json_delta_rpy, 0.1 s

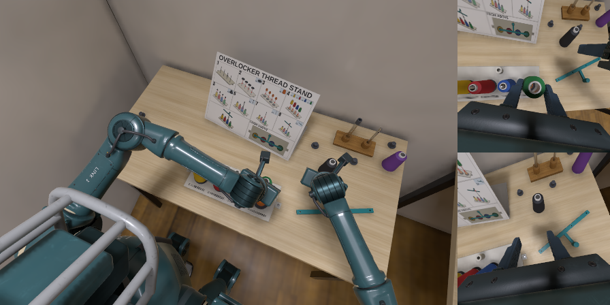R 527 -301 213, 46 0 -89, 0 -100 0, 53. L 434 -156 227, 46 -8 -88, -17 -99 0, 42. Base. Camera 181 -207 963, 37 24 -90, 46 -88 -5

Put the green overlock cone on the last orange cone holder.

{"left": {"position": {"x": -0.3, "y": 0.4, "z": -19.1}, "grip": 0.29}}
